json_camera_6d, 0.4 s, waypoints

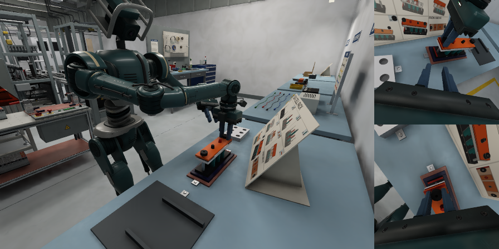R 163 49 740, 0 92 39, 69 28 -67, 24. L 128 -24 857, 22 85 -49, -89 -3 -45, 28. Base. Camera 428, 1 -92 -38
{"right": {"position": [0.163, 0.049, 0.740], "rotation": [0.723, -0.264, 0.638, 0.690, 0.282, -0.666], "gripper": 0.024}, "left": {"position": [0.128, -0.024, 0.857], "rotation": [0.393, -0.531, -0.751, -0.894, -0.030, -0.447], "gripper": 0.028}, "base": [0.000, 0.000, 0.000]}

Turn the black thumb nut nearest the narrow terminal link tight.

{"right": {"position": [0.164, 0.049, 0.739], "rotation": [0.997, 0.031, -0.072, -0.078, 0.386, -0.919], "gripper": 0.014}, "left": {"position": [0.128, -0.024, 0.857], "rotation": [0.393, -0.531, -0.751, -0.894, -0.030, -0.447], "gripper": 0.028}, "base": [0.000, 0.000, 0.000]}
